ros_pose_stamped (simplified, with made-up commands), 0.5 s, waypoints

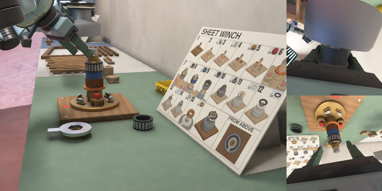R 541 -38 991, 63 30 -71, -43 90 0, 76. L 581 301 1099, 19 -96 -21, 98 20 -1, 81. Base. Camera 459 -929 1110, 29 92 -27, 96 -29 1
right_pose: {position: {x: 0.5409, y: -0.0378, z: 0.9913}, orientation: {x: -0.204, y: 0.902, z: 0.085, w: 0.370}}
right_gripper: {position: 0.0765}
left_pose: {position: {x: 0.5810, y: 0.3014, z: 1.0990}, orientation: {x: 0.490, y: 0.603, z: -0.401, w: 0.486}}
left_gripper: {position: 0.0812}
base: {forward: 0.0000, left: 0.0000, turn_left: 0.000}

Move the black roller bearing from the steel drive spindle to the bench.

right_pose: {position: {x: 0.5652, y: -0.0263, z: 0.9648}, orientation: {x: -0.204, y: 0.902, z: 0.085, w: 0.370}}
left_pose: {position: {x: 0.5799, y: 0.3014, z: 1.1022}, orientation: {x: 0.488, y: 0.601, z: -0.402, w: 0.489}}
left_gripper: {position: 0.0713}
base: {forward: 0.0000, left: -0.0001, turn_left: 0.000}
